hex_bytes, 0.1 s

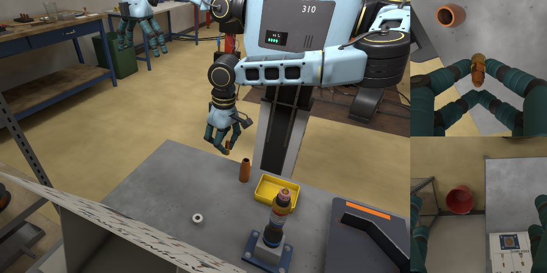R -185 207 725, 0 100 0, 88 0 -48, 112, tips 19 -66 131, 19 66 131, -19 66 131, -19 -66 131. L 47 433 547, 1 100 0, -74 1 -68, 8, tips 19 12 130, 19 -13 130, -19 -5 127, -19 5 127. Base. Camera 554, 0 59 81, 100 0 0

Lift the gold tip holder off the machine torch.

8027FC8018008008000008008008008008008008008008008008008007C67E28CC7FA80D8D5FFF800800800800800800800800800800800800800800800
